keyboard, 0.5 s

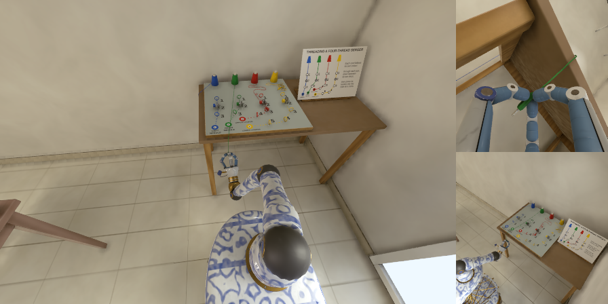R 2 790 625, -18 -48 86, 90 -44 -5, 8, tips 0 -13 132, 9 5 131, -11 7 132. Base. Head -6 51. Camera 1430, 0 78 62, 100 0 0

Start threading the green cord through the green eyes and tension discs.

> d1 r12 s14 k3 x4 thumb 0 1 0 index 0 1 0 middle 1 -1 0
